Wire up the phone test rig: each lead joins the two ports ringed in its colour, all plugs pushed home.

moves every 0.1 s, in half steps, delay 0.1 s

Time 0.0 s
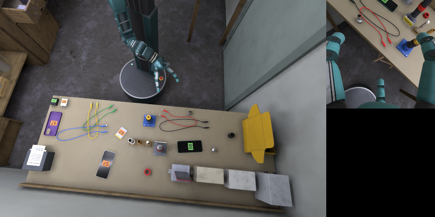C572 R503723364526568432404512475148t500416653i573542653m427542653e445722447

hold
B500500502
B500500508
B500500516
B500500524
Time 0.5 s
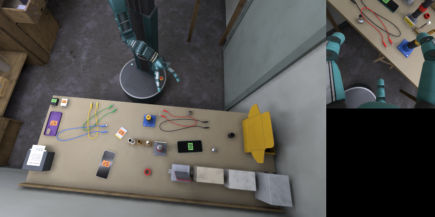C572 R505723364527568432404512474148t500416653i573542653m427542653e446722447

B500500531
R502500500 B500500539
B500500546
B500500552
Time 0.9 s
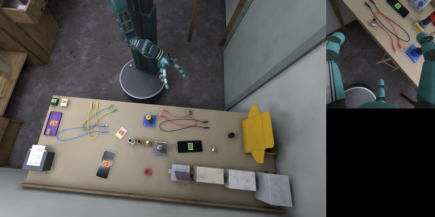C572 R516723371533569435407512464148t500416653i573542653m427542653e448722447

R500500502 B500500558
B500500563
B500500568
R502500500 B500500572
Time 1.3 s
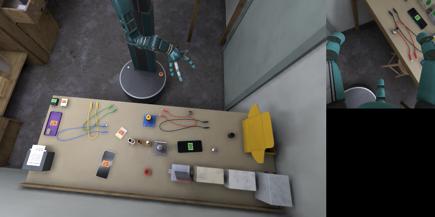C572 R534723384544568442415512449148t500416653i573542653m427542653e454722448

B500500576
B500500579
B500500582
R500498502 B500500584
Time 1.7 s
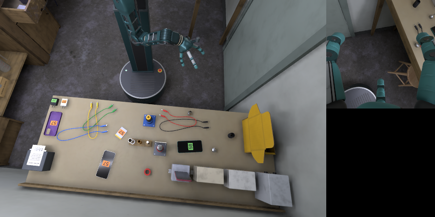C572 R553723407556569454429512430148t500416653i573542653m427542653e460722450

B500500584
B500500585
B500500584
B500500583
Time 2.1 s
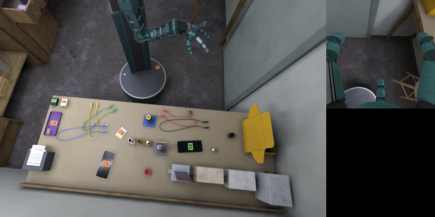C572 R568723435566569469449512415148t500416653i573542653m427542653e467722454

B500500580
B500500578
B500500574
B500500570
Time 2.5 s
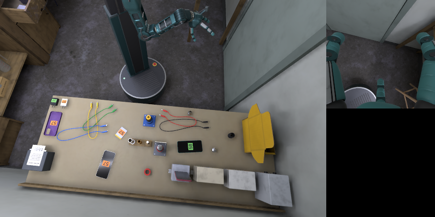C572 R575723465571569486470511405148t500416653i573542653m427542653e473722459

B500500565
R500500498 B500500559
B500500553
B500500547
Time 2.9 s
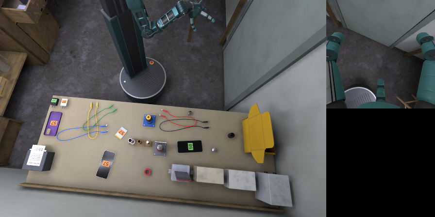C572 R575723489573569500489511401148t500416653i573542653m427542653e476722464

B500500540
B500500533
R500500498 B500500526
B500500519
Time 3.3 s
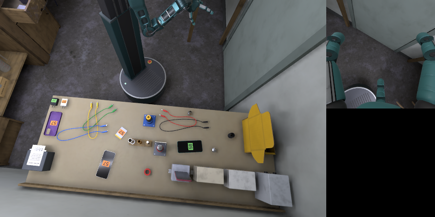C572 R573723503572569508500511401148t500416653i573542653m427542653e477722468

B500500510
R500500498 B501500503
B507500500
B516500499
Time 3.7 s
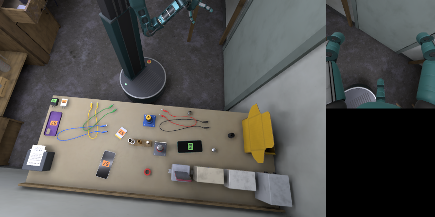C572 R572723506572568510503511401148t500416653i573542653m427542653e478722469

B526500500
B535500500
B544500500
B551500500
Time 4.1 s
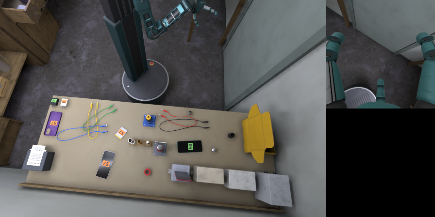C572 R581723498572568510503511401148t500416653i573542653m427542653e485722462

B557500500
B562500500
B566500500
B568500500
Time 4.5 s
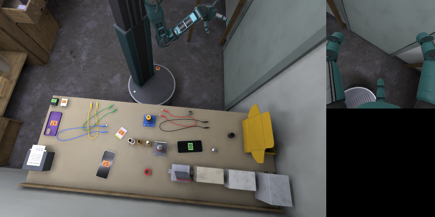C572 R600723481572568510503511401148t500416653i573542653m427542653e503722446

B570500500
B570500500
B568500500
B565500500
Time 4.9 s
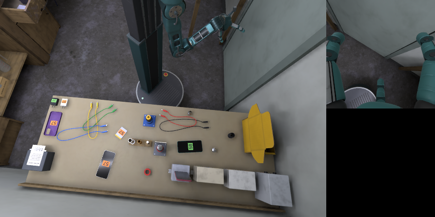C572 R623723461572569510503512401148t500416653i573542653m427542653e526722426

B561500500
B555500500
B549500500
B542500500
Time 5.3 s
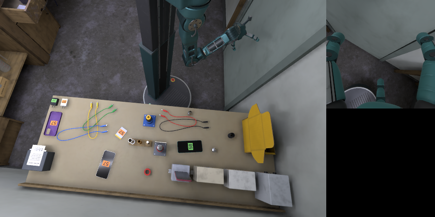C572 R642723444572569510503512401148t500416653i573542653m427542653e545722408

B533500500
B524500500
B515500500
hold
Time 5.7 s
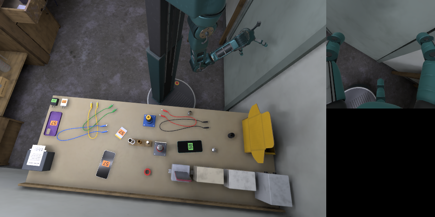C572 R652723435572569510503512401148t500416653i573542653m427542653e557722398

hold
B500500500
R498504502
R502518498e500518500
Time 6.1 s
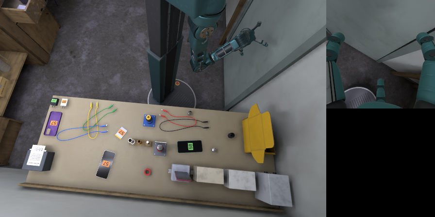C572 R652723435572568510503511401148t500416653i573542653m427542653e558722397

R502534498e502536500
R500546500e500546500
R500552502e496544498
R500550500e494542498
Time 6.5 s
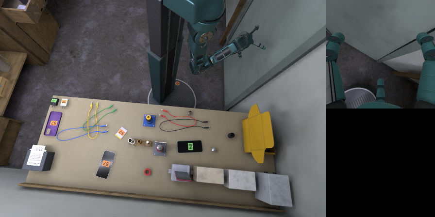C572 R652732435572569510503512401148t500416653i573542653m427542653e558728397

R500542498e498540500
R500540498e500540500
R500538500e502540500
R500536500e502540500
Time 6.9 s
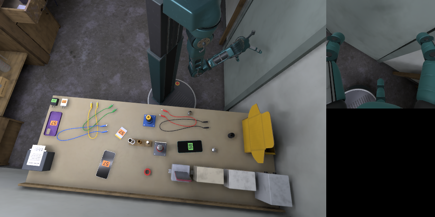C572 R652741435572568510503512401148t500416653i573542653m427542653e557737397

R500526500e508538502
hold
R500500500
hold
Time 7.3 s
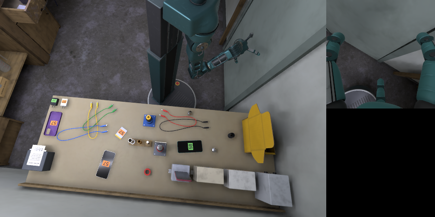C572 R652745435572568510503512401148t500416653i573542653m427542653e558745397

hold
hold
R496502490500502500500t500503500i497498500m503498500
R489500474500504502500t500509500i493496500m507496500
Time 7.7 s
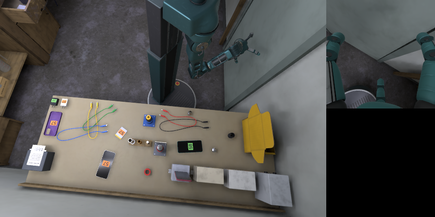C572 R652745435572568510503512401148t500416653i573542653m427542653e558744397

R480500453500508504500t500512500i490494500m510494500
R474500431500512504500t500510500i491495500m509495500
R469500413498516504500t500507500i491495500m509495500
R467500403498520506500t500505500i491495500m509495500
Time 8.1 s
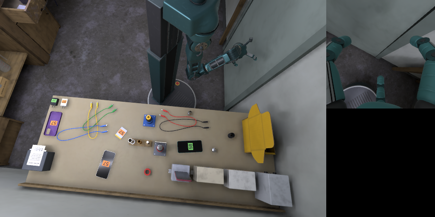C572 R648745423571570505496512401125t500429653i561535653m439535653e553745395

R469500399498524508500t500505500i491495500m509495500
R475500399498526510500t500506500i491495500m509495500
R480500397498528510500t500507500i491495500m509495500
R486500392498530510500t500508500i490494500m510494500
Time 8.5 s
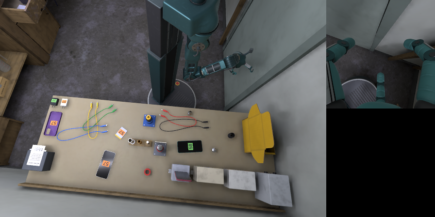C572 R641745401567574493478510403104t500436653i550529653m450529653e548745393

R488500392498530510500t500508500i490494500m510494500
R488500394496530512500t500508500i490494500m510494500
R484500394496532512500t500508500i490494500m510494500
R478500397498532510500t500508500i495497500m505497500
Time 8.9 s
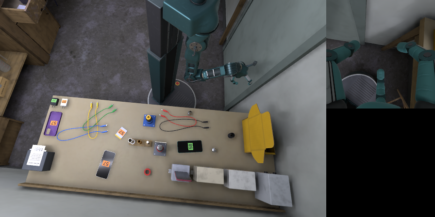C572 R638745377557579478457507410079t500447653i538522653m462522653e551745391

R469500399498532510500t500511500i495497500m505497500
R461498401496532512500t500512500
R453498406496532512500t500503499i494497498m506497498
R449500408498534512500t500509498i486492496m514492496
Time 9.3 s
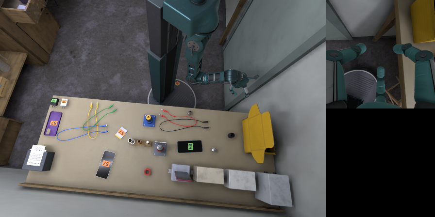C572 R631745355544583465437501422061t500460653i533519653m467519653e554745387

R443500412498536512500t500502500i498499500m502499500
R439500414496536512500t500509498i494496498m506497498
R439500414496536512500t500500501i507504502m493504502
R443500414496536512500
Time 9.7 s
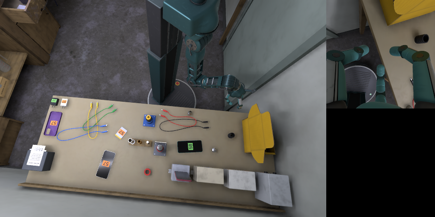C572 R618746335527585455419495441045t500466651i525514651m475514651e555744382

R449500410498534512500t500497501
R453500406498534512500
R457500401496534512500
R461498401496532512500
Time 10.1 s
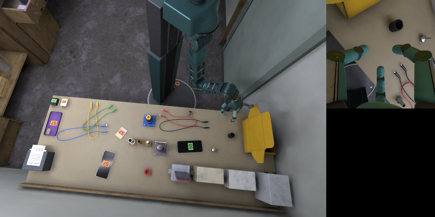C572 R606746315507586450408487464056t500463652i531518653m469518653e558742375

R463498401498528510500
R465500399498526510500
R463502399498526510500
R463502399496524508500
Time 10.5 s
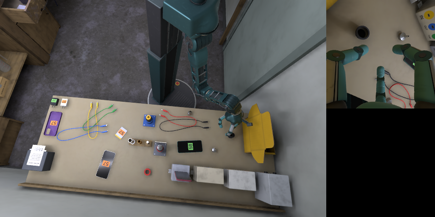C572 R598746293489586450404479484057t500463652i531518653m469518653e562738363

R465504401496522506500
R467508405498518506500
R471518423498512504500
R480526445498508502500
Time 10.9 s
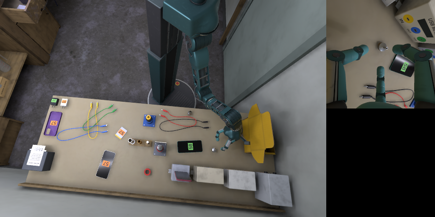C572 R590747273477584452404474499057t500463652i532518653m469518653e563732351

R491530472498504502500
R498526492
R500516502
hold
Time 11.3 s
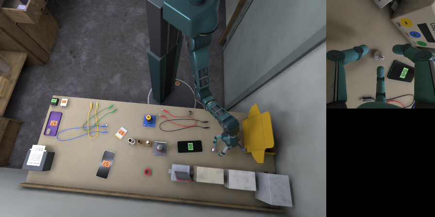C572 R588753267475584452404472502057t500463652i532518653m469518653e562731349

hold
hold
R490504496500502500500
R478508493500504500500
R468512491500504500500
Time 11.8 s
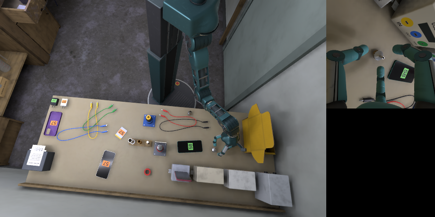C572 R587753267475584452404472503057t500463652i532518653m469518653e562731349

R466518489500504500500
R476528493
R492536498500502500500
R500536502
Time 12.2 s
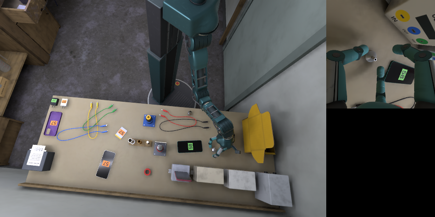C572 R580757265473584453404473505057t500463652i532518653m469518653e559732350

R500528502
R500514500
hold
Rt500498501m499501500
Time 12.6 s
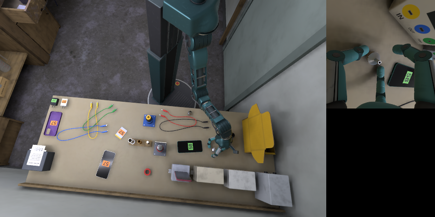C572 R581762265473583452404473506056t500464652i532518653m469518652e558733351

hold
Rt500501501i497498500m502499500
Rt500506501i492496500m507496501
Rt500511501i489494500m510494501
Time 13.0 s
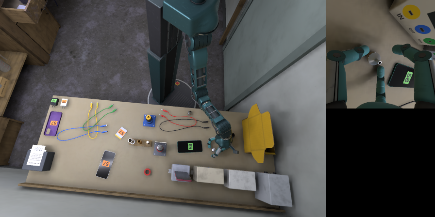C572 R581762265474584452404473506053t500466652i530517653m470517652e558733351

R496512500t500511500i489494500m510494500
Rt500502500i496498499m503498499
Rt500504498i493496497m507496497
R498506502t500507497i491495495m510494495
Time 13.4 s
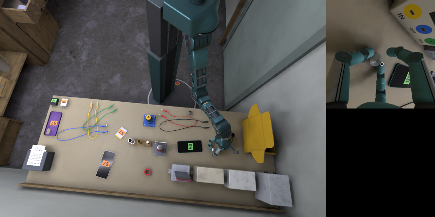C572 R581763265474584452404473506032t500476652i520512652m478513652e558733352

R498498502m509495497
R498490502t500506498i495497498
R498478500t500504499i500500501m506496498
R500472500t500502500i504502503m504498499
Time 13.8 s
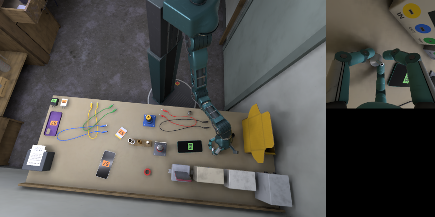C572 R580761265473584453404473506024t500477651i512507648m480512652e558733351

R500472500t500501500i505503502m502498499
R502476500t500502499
R500486498
R500496500t500504499i500500501m503498499
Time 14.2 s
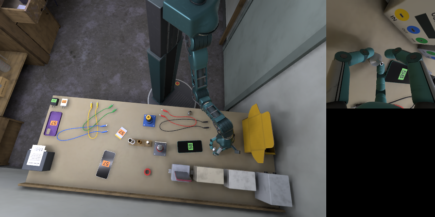C572 R580756265473584452404473506028t500476652i516509650m479512652e559732350

hold
hold
R500488500
R500472498
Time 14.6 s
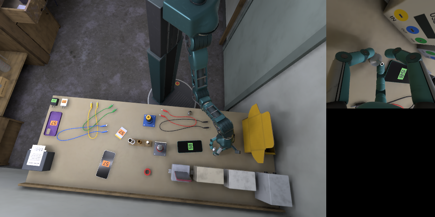C572 R580756265473584453404472506028t500477652i516509651m479512652e559732349

R494452486
R487436472
R476430453
R468432433
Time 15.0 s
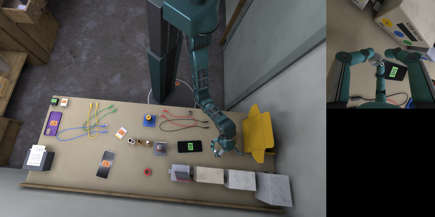C572 R579745261473584452404473506028t500477652i516509651m479512652e560728344

R461436423
R459440419
R459442419
R461446421i499500499m505497498
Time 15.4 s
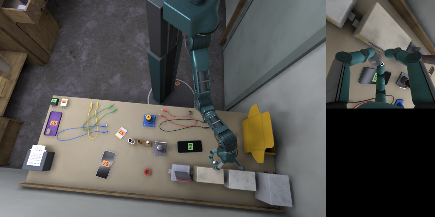C572 R570731244473584453404472506028t500477652i516509651m479512652e558715329

R468468433i498499499m506496498
R474492451t500504498i497499498m507496497
R487512472t500506498i497498498m507495497
R496520490t500505498i499499499m506496497
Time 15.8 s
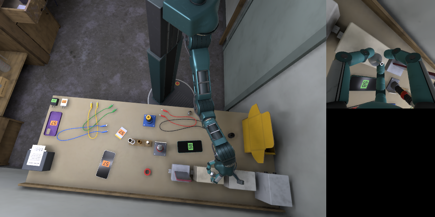C572 R564726231473584453404472506026t500477652i514508650m480512652e554701319

Rt500503499i502501501m503498499
R502506502
Rm503497499
hold
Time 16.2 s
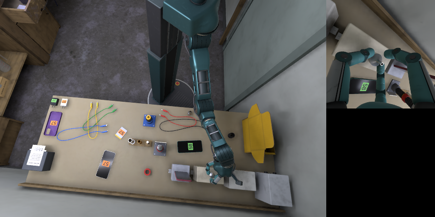C572 R564729231473584453404472506027t500477652i515509650m479512652e554702319

R500500500
R500510500
R500520500
R500528502
R500528502
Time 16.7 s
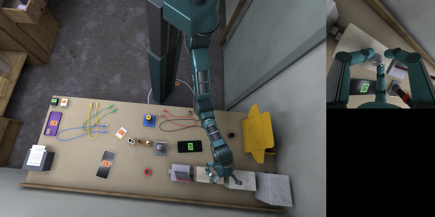C572 R564731231473584452404472506027t500477652i515509650m479512652e554703320

R500522500
R500516500
hold
Rm504496498
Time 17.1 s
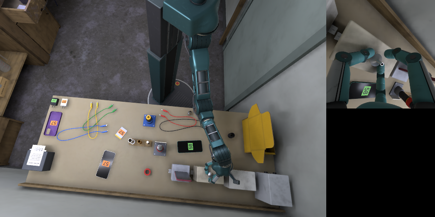C572 R564735231473584452404472506027t500477652i515509650m479512652e554705321

R500506500t500503499i499500500m505496498
Rt500504499i498499499m506495497
Rt500503499m505496498
Rt500501500i500500499m502499500
Rt500499500i502501501m499500500
Rt500498500i503502501m499501500
Rt500497500i503502501m498501500
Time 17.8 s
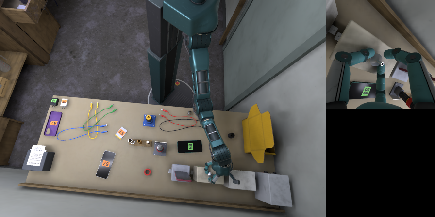C572 R564735231473584452404473506027t500477652i515509650m479512652e554705321

Rt500497500i503502500m497502500
Rt500493501i507504501m494504501
Rt500485501i513507501m488507500
Rt500482502i512507502m486508501
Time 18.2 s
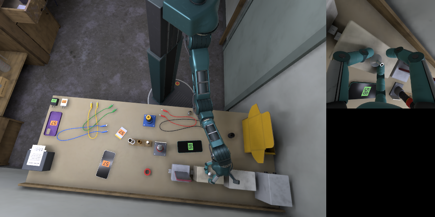C572 R564735231473584452404473506035t500474651i521512651m477513652e554705321

Rt500483501i509505501m486508500
Rt500486502m489506501
Rt500488501
Rt500494501m496502501
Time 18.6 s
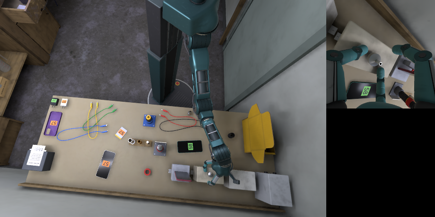C572 R564734231473583452404473506059t500462651i531518652m466520651e554705321

R502506500t500502501i494497499m504498500
R502496500t500512498i484491494m515491496
R500480500t500520495i475486489m525486491
R500458500t500498501i507504502m498501502
R500448502
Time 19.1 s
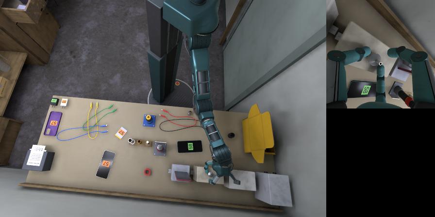C572 R564733231473584453404473506031t500472649i517510647m479512648e554704320

R500450502t500492503i514508506m489507505
R500458500498500500500t500494501i509505501m492505501
R498466502496502498500t500490500i510506500m490506500
R492456514494508498500t500485500i514508500m486508500
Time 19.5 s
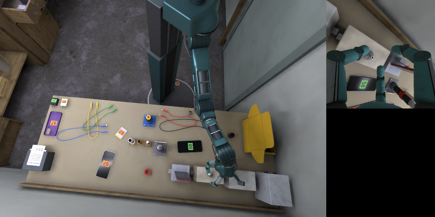C572 R564722231473583452404473506054t500464652i530517652m470517652e554700318

R483442529490516496500t500483500i516509500m485509500
R470444553490524494500t500483500i516509500m484509500
R456458572492530494500t500486500i513508500m487508500
R453476578496534492500
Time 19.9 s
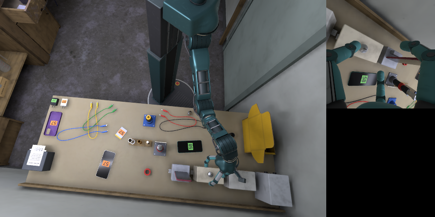C572 R560712237471581450404476518094t500444652i548528653m453527653e553703320

R453492576498538492500t500496500
R454502572500538492500
R456510570502538492500
R460522563502538492500
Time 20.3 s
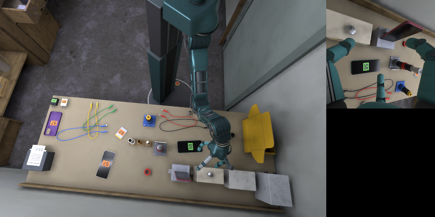C572 R550709253463582456411483543112t500436652i555532653m445532653e551712325

R464536557504536492500
R470554547506536492500
R475568535508536492500
R483580525510536492500
